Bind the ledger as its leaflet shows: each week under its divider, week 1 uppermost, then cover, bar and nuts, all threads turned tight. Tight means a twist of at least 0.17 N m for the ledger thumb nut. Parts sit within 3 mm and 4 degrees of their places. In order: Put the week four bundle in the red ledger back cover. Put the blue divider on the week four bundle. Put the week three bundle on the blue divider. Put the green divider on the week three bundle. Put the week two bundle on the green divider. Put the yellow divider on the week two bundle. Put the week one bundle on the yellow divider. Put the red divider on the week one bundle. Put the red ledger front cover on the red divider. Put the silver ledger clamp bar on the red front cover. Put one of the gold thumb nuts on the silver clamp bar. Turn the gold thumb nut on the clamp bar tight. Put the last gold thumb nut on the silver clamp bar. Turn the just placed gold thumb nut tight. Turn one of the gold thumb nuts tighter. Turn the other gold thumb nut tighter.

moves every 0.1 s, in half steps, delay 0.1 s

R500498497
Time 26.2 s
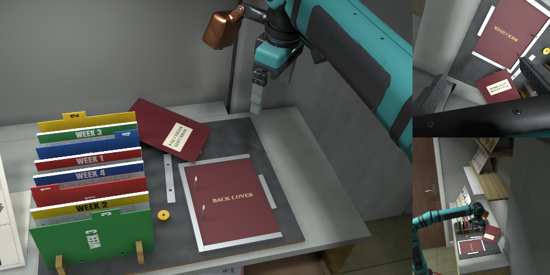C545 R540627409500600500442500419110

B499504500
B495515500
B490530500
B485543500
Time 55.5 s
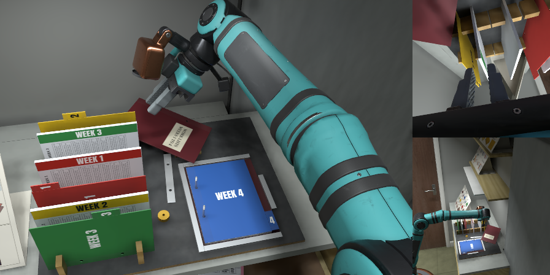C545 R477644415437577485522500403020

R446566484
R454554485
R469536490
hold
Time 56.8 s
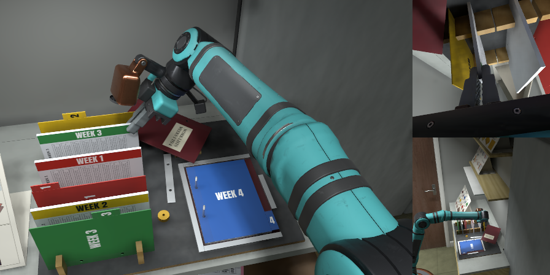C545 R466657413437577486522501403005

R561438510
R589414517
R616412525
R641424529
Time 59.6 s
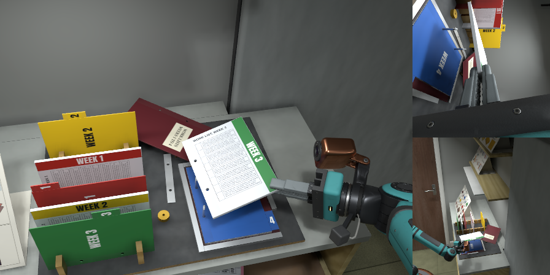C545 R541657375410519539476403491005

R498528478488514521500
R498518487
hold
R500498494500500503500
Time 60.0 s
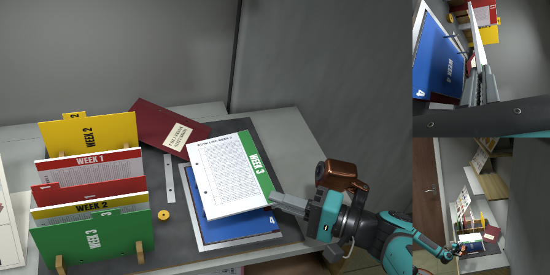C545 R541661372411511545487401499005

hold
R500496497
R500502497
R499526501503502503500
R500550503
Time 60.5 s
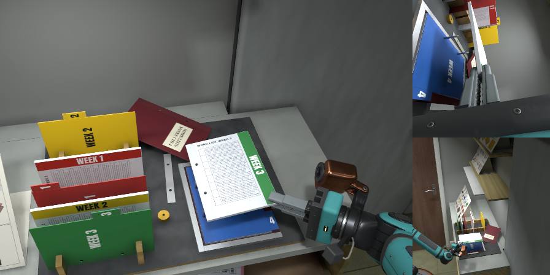C545 R540661372411511545487401500005

R500560503
R500552500
R500536497501500501500
R500526497
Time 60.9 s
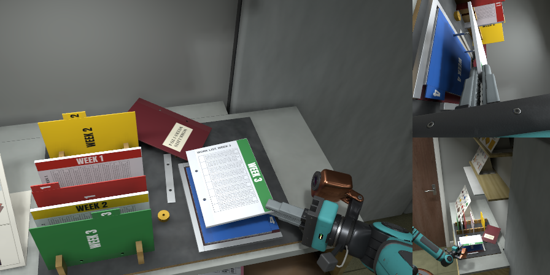C545 R540669372412510546488401499005

R501518499
R501516499
R501512499
R500512500
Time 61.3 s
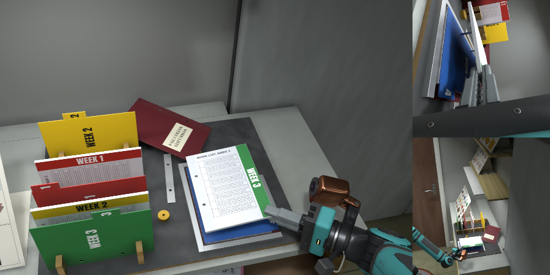C545 R540674372412510546489401499005

R500508497
R499506496
R500504494
R502502496
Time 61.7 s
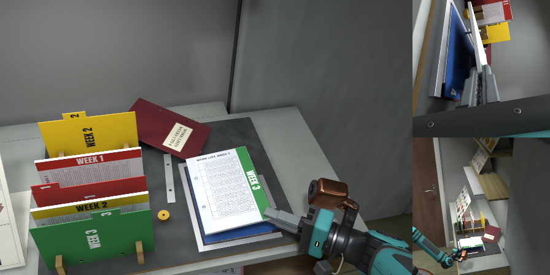C545 R540676372412510546489401499005

R501502499
R499504501
R497504500499502501500
R499506499494502500500
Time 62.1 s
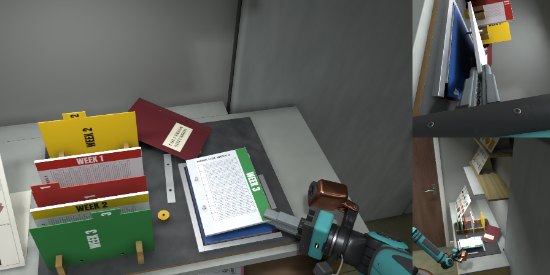C545 R540676372412510546489401499005

R500506497492502500500
R500506497492502496500
hold
hold
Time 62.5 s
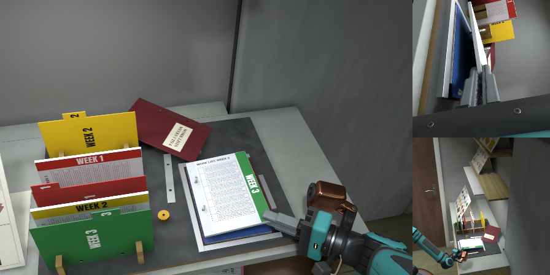C545 R540678372412513546488401504005

hold
hold
R500498497498500501534
hold
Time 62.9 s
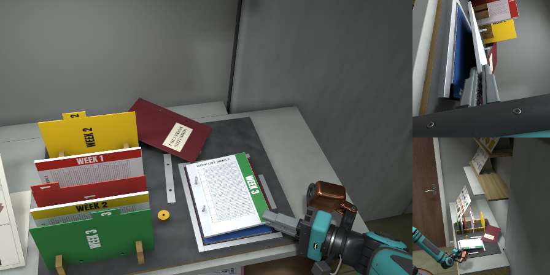C545 R540678372412513546487401504007

hold
hold
R510498494
R524498485
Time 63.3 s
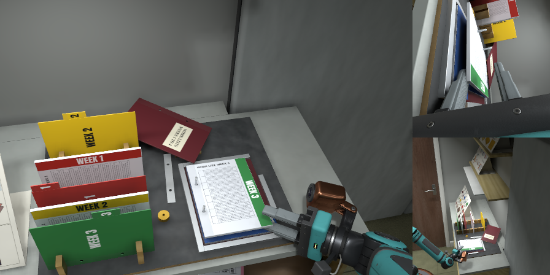C545 R540678372412513546488401505039

R538496479
R547496473
R542496476
R527498483
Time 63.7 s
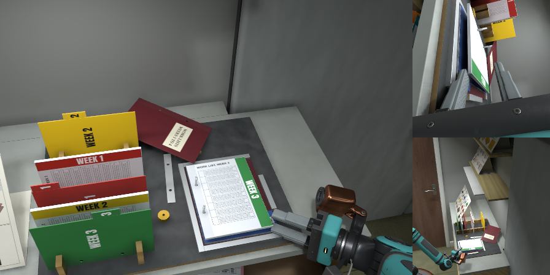C545 R546678369412513546488401505039

hold
R504498495
hold
hold
R506470494502500499481
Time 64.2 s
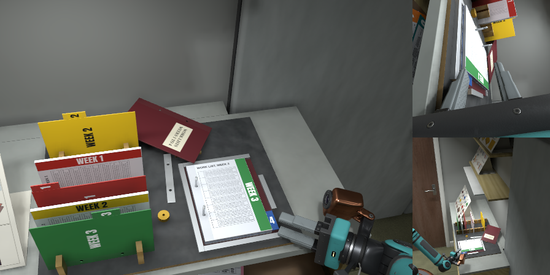C545 R548678368412513546488401505039

R506444491503498498500
R496424486514488492500
R478422486524478486500
R459432487535468480500
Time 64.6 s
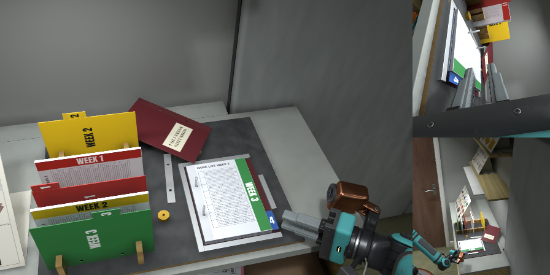C545 R548671367411514544485401501020

R444442485541460478500
R435450484546456475500
R433454485547454474500
R434456485549454472500
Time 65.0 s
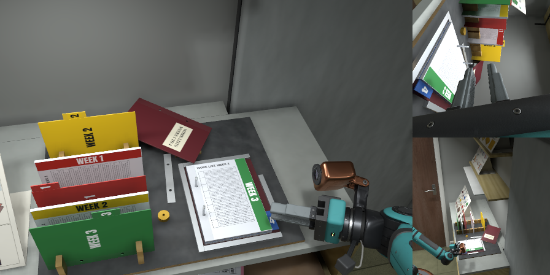C545 R538661365405518526474407472020

R433456485548452472500
R435456486549452472500
R435456486550452473500
R437458487549454472500
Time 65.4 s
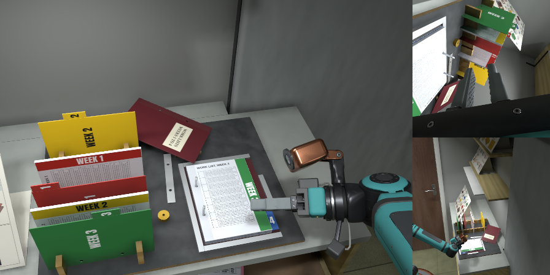C545 R529655363404528510472421446020

R437458487549454472500
R437458488548454473500
R437458490548454473500
R439458491548454474500
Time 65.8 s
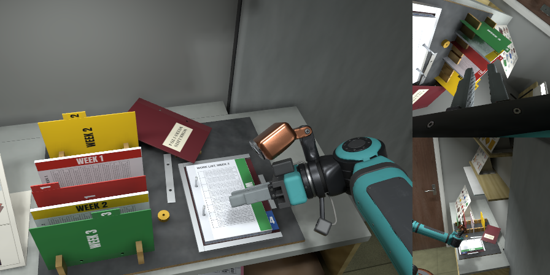C545 R519649362409542495478443421020

R439460489547454473500
R441460490548454472500
R440460492547454473500
R440458492548454473500
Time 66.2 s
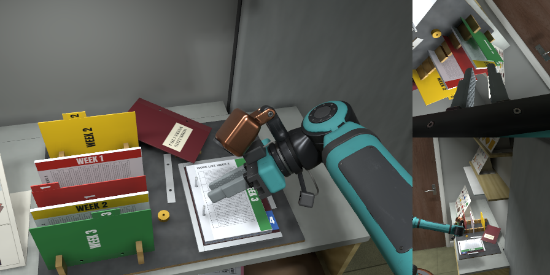C545 R509644361419557486494468405020

R440462494547454474500
R434476492544458475500
R428498489538464479500
R422532486526476486500
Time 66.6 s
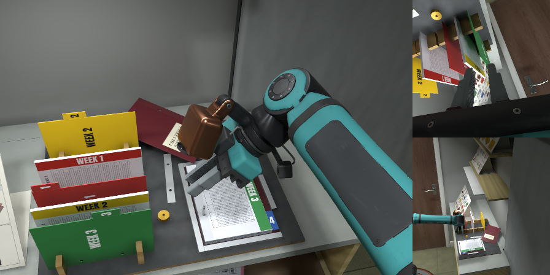C545 R499639360433572484515492401020

R421560483
R427574481505494498500
R436574482
R446566484
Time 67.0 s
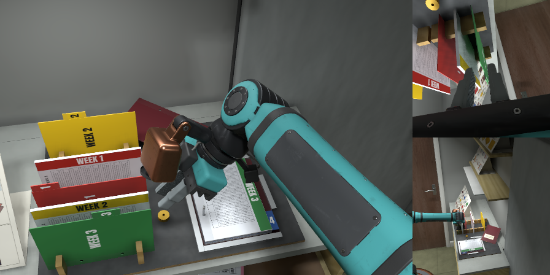C545 R487648358438577485523500403020

R456554486
R469536490
hold
hold
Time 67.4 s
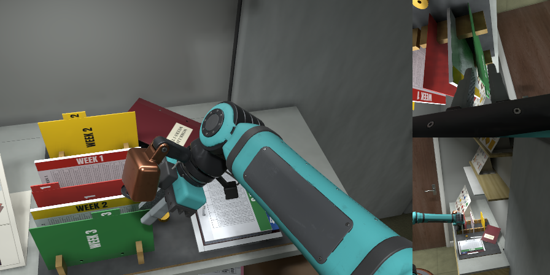C545 R480656356437577485523500403020

hold
hold
R501498498500500500480
hold
hold
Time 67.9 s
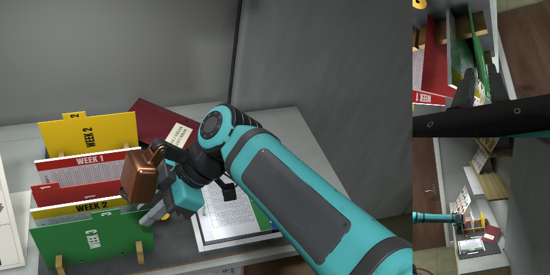C545 R480657356437576485523500403012

hold
R512486499500500500500
R531466503
R559440510
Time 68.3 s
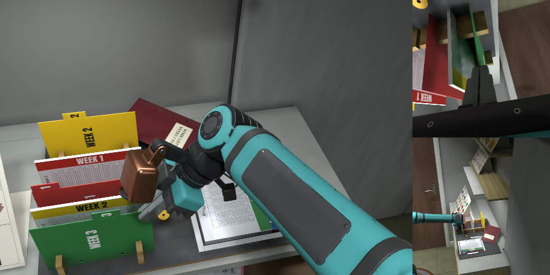C545 R480656356437576486522500403000

R587416516
R615414522
R641424529
R659446534
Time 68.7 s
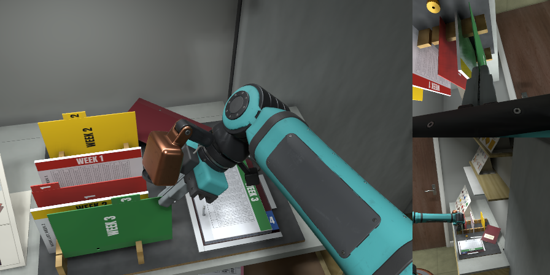C545 R491646359437576486523501403000

R670466537
R675480537498504499500
R675486537494510499500
R655492527486526502500
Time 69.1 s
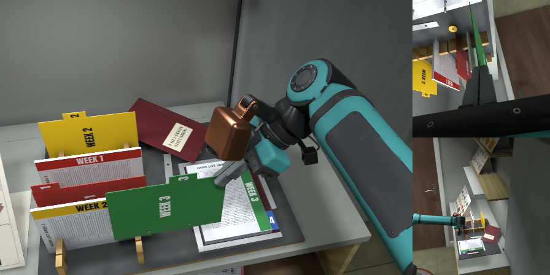C545 R516639364437576486522500402000

R618500515476544505500
R578504500468560509500
R548504489463570510500
R531500485460576510500
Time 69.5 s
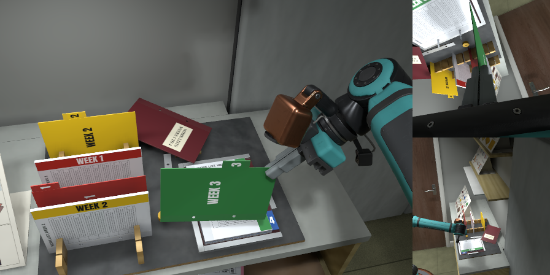C545 R537639368433573490504490401000

R519496485459576511500
R509492487459576511500
R500490488458576515500
R497494492456572521500
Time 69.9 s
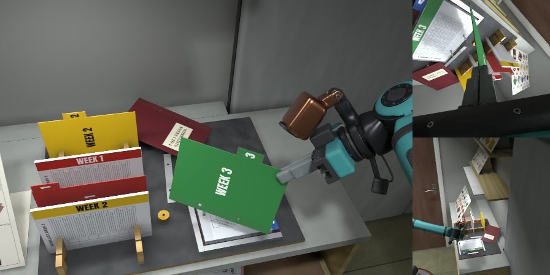C545 R541639366427568504466468412000

R502504500456568530500
R509520510456562539500
R516538517458554550500
R516550519459548558500
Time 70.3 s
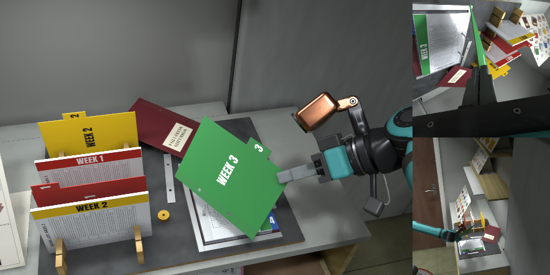C545 R541639366422560517443443441000

R512556518461546564500
R507554517462544565500
R499552512464542563500
R495544509466538558500
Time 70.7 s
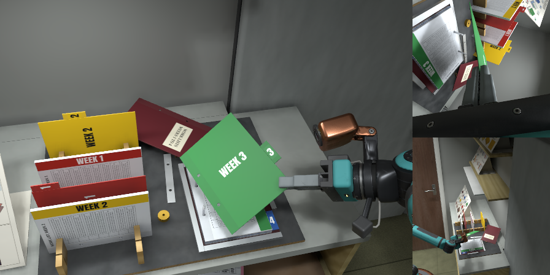C545 R543648370411534530458413474000

R490538507469534551500
R489532506475528544500
R488532503483522532500
R491528501490514522500
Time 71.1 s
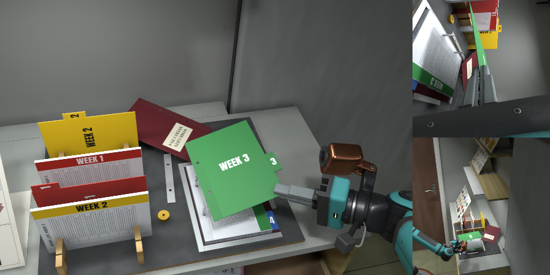C545 R541655371410515542481402495000

R494518498495508511500
hold
R500500497
hold
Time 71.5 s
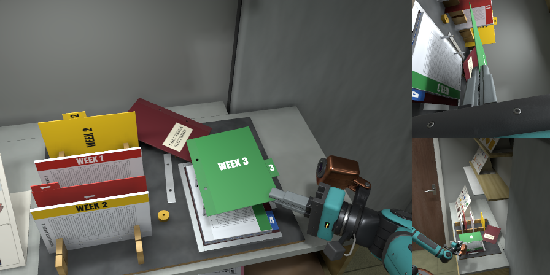C545 R540658372412510546488401499000

hold
R501522499
R501544501
R501562501499500501500
R501562501
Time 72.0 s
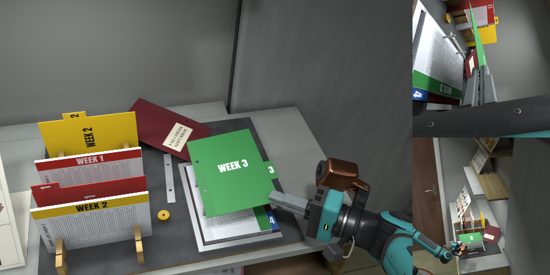C545 R540661372412511546488401499000

R501556499
R500546497
R500534497
R500524497
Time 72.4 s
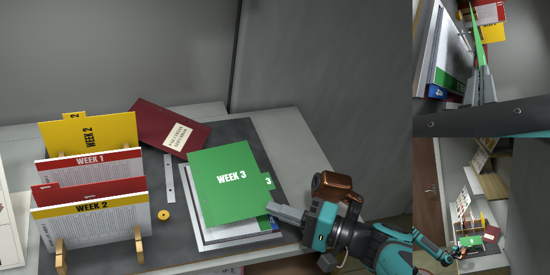C545 R541670372412510546488401500000

R500518497
R500516497
R501514499
R500512500
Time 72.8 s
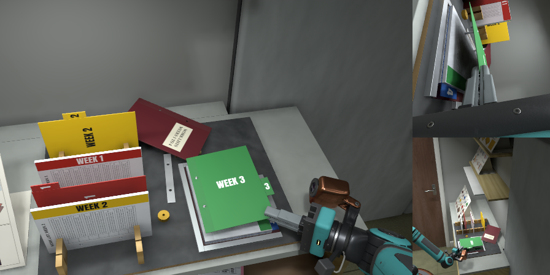C545 R541674372412510546488401500000

R500508497
R499506496
R500506494
R502504496
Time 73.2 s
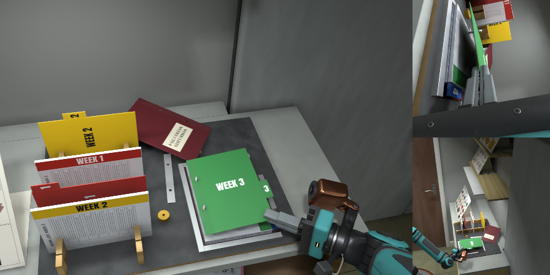C545 R540676372412510546488401500000

R501504499
R499504501
R497504500496500498500
R499504499493500498500
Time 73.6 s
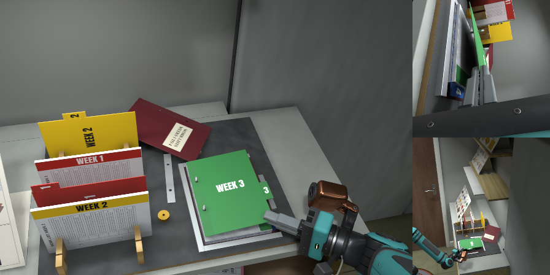C545 R541677372412510546488401500000

R502502496493502498500
hold
hold
hold
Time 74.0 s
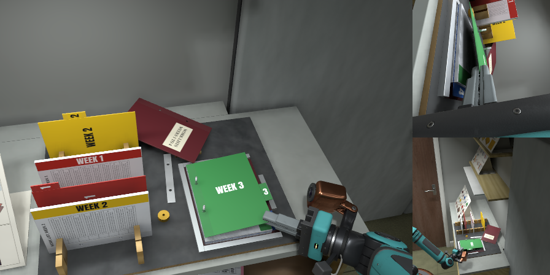C545 R540678372412513546487401503000

R500498497500500500526
hold
hold
hold
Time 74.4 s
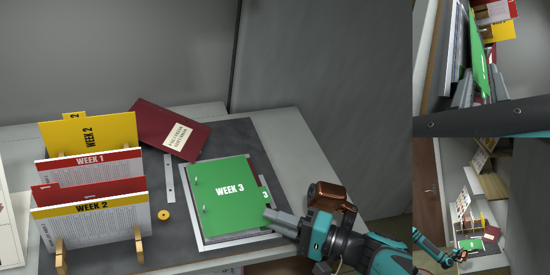C545 R540678372412513546487401503026

R503498498
R516498491
R532498482
R543498474
R546498472
